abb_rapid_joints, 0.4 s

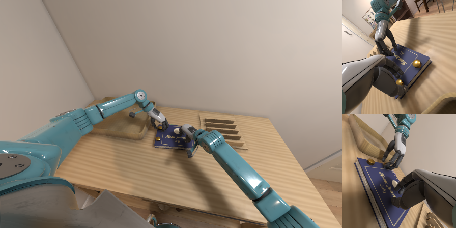R joints 51 0 -63 76 30 -43 10, 516 156 45, 18 24 -95, 56 77 30, 20, tips 15 30 124, 21 65 126, 4 65 125. L joints 54 52 -51 76 99 -70 -69, 507 309 44, 0 1 -100, -22 98 1, 32, tips 15 -24 125, 24 -70 125, 6 -71 125. Torso joints 297. Base. Head 28 42. Camera 143 38 560, 66 35 -67, 47 -88 0
T_ROB_R: MoveAbsJ [51.1,-0.1,-63.1,75.9,29.9,-43.2,10.0], vmax, fine, tool0;
T_ROB_R: g_MoveTo 19.8;
T_ROB_R: Set_thumb [15.2,30.0,123.8];
T_ROB_R: Set_index [20.9,64.7,125.7];
T_ROB_R: Set_middle [3.9,64.9,125.1];
T_ROB_L: MoveAbsJ [54.1,52.2,-51.0,76.5,99.0,-70.0,-68.7], vmax, fine, tool0;
T_ROB_L: g_MoveTo 31.6;
T_ROB_L: Set_thumb [14.6,-23.9,124.6];
T_ROB_L: Set_index [23.9,-69.8,125.4];
T_ROB_L: Set_middle [6.1,-71.3,125.5];
Set_torso [297.1];
Set_base [0.0,0.0,0.0];
Set_head [27.9,41.9];

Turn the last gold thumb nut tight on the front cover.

T_ROB_R: MoveAbsJ [49.9,-0.4,-63.7,73.7,29.2,-41.2,9.7], vmax, fine, tool0;
T_ROB_R: g_MoveTo 37.4;
T_ROB_R: Set_thumb [18.4,12.3,126.0];
T_ROB_R: Set_middle [3.9,65.1,125.5];
T_ROB_L: MoveAbsJ [58.2,48.7,-52.5,66.7,100.2,-71.4,-72.1], vmax, fine, tool0;
T_ROB_L: g_MoveTo 30.8;
T_ROB_L: Set_thumb [14.8,-24.6,124.0];
T_ROB_L: Set_index [23.9,-70.2,125.0];
T_ROB_L: Set_middle [6.8,-69.3,125.0];
Set_head [27.8,42.0];
